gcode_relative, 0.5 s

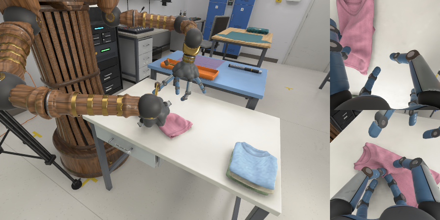R 668 -31 749, -39 64 -66, 82 -8 -57, 0, tips 0 -11 178, 45 0 179, 0 9 177, -48 0 179. L 696 143 796, -5 -10 -99, -82 57 -1, 46, tips 0 33 179, 146 0 158, 0 -33 179, -146 0 158. Base. Camera 1063 -553 1231, -45 69 -57, 81 58 6

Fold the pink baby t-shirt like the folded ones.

T1 G91 G1 X0.7 Y-0.8 Z1.1 A6.0 B4.7 C-2.8 S0.5
T2 G91 G1 X-5.6 Y-20.5 Z-7.3 A-0.3 B0.8 C0.0 S46.3
